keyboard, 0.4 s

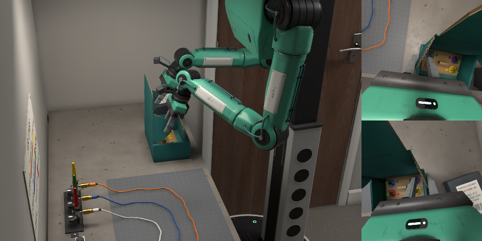R -93 988 1919, -54 83 -14, -23 1 97, 29. L -47 992 1701, -39 92 -9, -22 0 98, 30. Base. Camera 1966, 0 49 87, 100 -1 0

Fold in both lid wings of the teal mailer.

R> d5 r2 s4 k1 q1 j5 x29 L> d1 w7 j2 x1
